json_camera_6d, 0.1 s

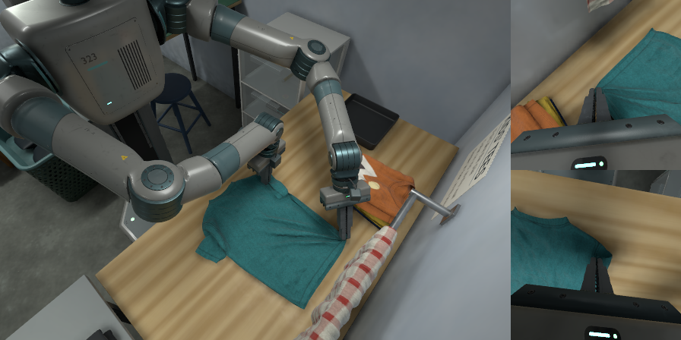R 37 33 961, 1 57 82, 67 -62 42, 3. L 270 193 834, 15 88 45, -97 21 -8, 4. Base. Camera 1608, 0 -57 -82
{"right": {"position": [0.037, 0.033, 0.961], "rotation": [-0.745, -0.544, 0.386, 0.667, -0.618, 0.415], "gripper": 0.003}, "left": {"position": [0.270, 0.193, 0.834], "rotation": [0.167, 0.430, -0.887, -0.975, 0.207, -0.083], "gripper": 0.004}, "base": [0.000, 0.000, 0.000]}

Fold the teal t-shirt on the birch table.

{"right": {"position": [0.029, 0.030, 0.936], "rotation": [-0.745, -0.546, 0.383, 0.665, -0.655, 0.359], "gripper": 0.000}, "left": {"position": [0.265, 0.194, 0.822], "rotation": [0.179, 0.442, -0.879, -0.970, 0.227, -0.084], "gripper": 0.006}, "base": [0.000, 0.000, 0.000]}
